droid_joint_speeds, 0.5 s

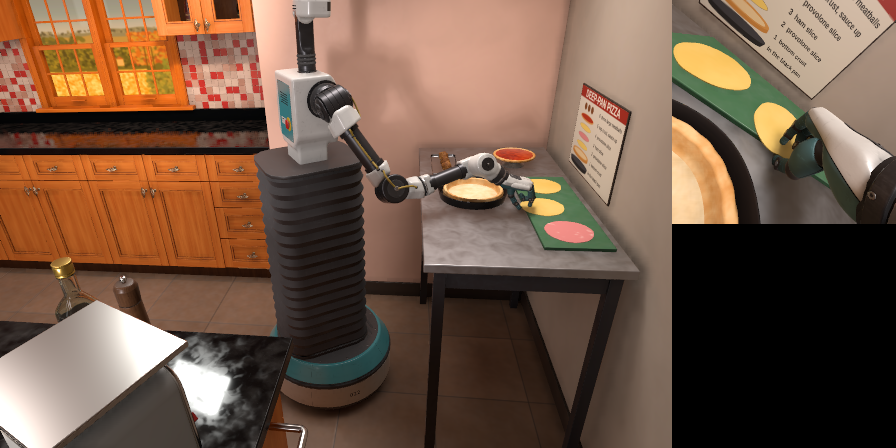R joints 21 25 80 0 -52 30, 584 -473 22, 26 -12 -96, 85 -45 29, 9, tips 15 30 125, 15 66 126, 6 44 74, -10 40 66, -21 39 59. Torso joints 400. Base. Camera -556 -1580 740, 33 83 -46, 92 -39 -5

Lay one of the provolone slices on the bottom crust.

[0.04, 0.00, -0.04, 0.00, 0.01, -0.02, 1.00, -0.002, 0.016, 0.000, 0.003, -0.014, 0.002, 0.000, 0.000, 0.000, 0.000, 0.000, 0.000, 0.000, 0.000, 0.000, 0.000, 0.000, 0.000, 0.000]
